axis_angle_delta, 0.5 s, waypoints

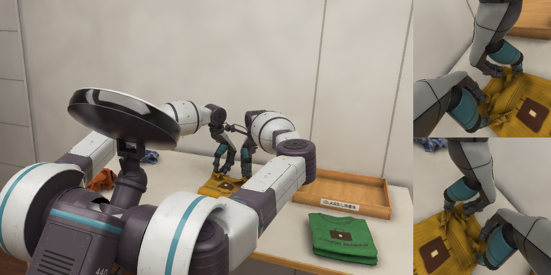R 969 -50 861, -33 -14 -93, 85 38 -36, 31, tips 21 32 153, 30 83 155, 6 83 155. L 973 75 861, -33 15 -93, -84 39 36, 31, tips 22 -32 153, 30 -83 154, 6 -84 154. Base. Camera -482 -473 1487, 88 37 -30, 40 -92 3

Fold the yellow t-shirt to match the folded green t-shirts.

right position: 0.2 -0.2 1.1; rotation: -0.03 -1.00 0.08 1.1; thumb: 0.0 0.0 0.1; index: 0.0 0.1 0.0; middle: 0.0 0.0 0.0
left position: 0.1 0.2 1.1; rotation: 0.03 -1.00 0.00 1.0; gripper: 3.1; thumb: 0.0 0.0 0.0; index: 0.0 0.0 0.0; middle: 0.0 0.0 0.0
base: 0.0 0.0 0.0
